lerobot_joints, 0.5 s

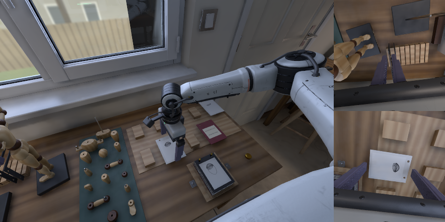R joints 87 39 -106 104 -97 73 -26, 438 -169 57, 0 0 -100, 100 3 0, 128. L joints 90 57 -96 77 90 -79 26, 546 403 138, 9 -1 -100, -9 100 -2, 14. Torso joints 379. Base. Camera 145 -31 571, 66 -27 -70, -38 -92 0
{"right_j1.pos": 87.0, "right_j2.pos": 39.1, "right_j3.pos": -106.1, "right_j4.pos": 103.7, "right_j5.pos": -96.9, "right_j6.pos": 73.1, "right_j7.pos": -25.8, "right_grip.pos": 100, "left_j1.pos": 90.3, "left_j2.pos": 57.1, "left_j3.pos": -95.7, "left_j4.pos": 77.5, "left_j5.pos": 90.1, "left_j6.pos": -79.4, "left_j7.pos": 25.7, "left_grip.pos": 11, "t1.pos": 379.2, "forward.pos": 0.0, "left.pos": 0.0, "turn_left.pos": 0.0}

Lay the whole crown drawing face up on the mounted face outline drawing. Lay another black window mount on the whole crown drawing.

{"right_j1.pos": 86.6, "right_j2.pos": 39.0, "right_j3.pos": -106.2, "right_j4.pos": 103.4, "right_j5.pos": -97.2, "right_j6.pos": 72.8, "right_j7.pos": -25.8, "right_grip.pos": 100, "left_j1.pos": 89.4, "left_j2.pos": 57.2, "left_j3.pos": -95.7, "left_j4.pos": 77.6, "left_j5.pos": 89.7, "left_j6.pos": -78.2, "left_j7.pos": 25.7, "left_grip.pos": 11, "t1.pos": 379.1, "forward.pos": -0.2, "left.pos": 0.0, "turn_left.pos": 0.0}
